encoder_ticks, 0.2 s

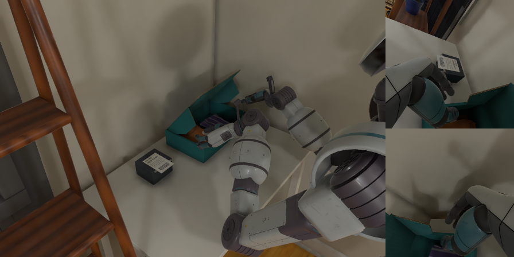R joints 28 14 11 115 -4 -69 105, 744 -433 167, 85 26 -47, 14 -95 -27, 28, tips 21 34 153, 30 82 154, 6 82 154. L joints 52 3 -55 100 -30 -106 157, 734 -84 157, 86 -19 -48, -5 -96 29, 28, tips 22 -34 153, 30 -82 155, 6 -82 154. Torso joints 496. Base. Camera 7 776 999, 55 -60 -58, -74 -67 -1
2366,2211,2171,3352,2000,1260,3242,28,21,34,153,30,82,154,6,82,154,2642,2077,1427,3182,1703,845,3835,28,22,-34,153,30,-82,155,6,-82,154,496,0,0,2048

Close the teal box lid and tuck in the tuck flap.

2359,2214,2175,3365,2008,1253,3238,27,22,34,153,30,82,154,6,82,154,2631,2071,1434,3193,1683,845,3820,28,22,-34,153,30,-82,155,6,-81,155,496,0,0,2048
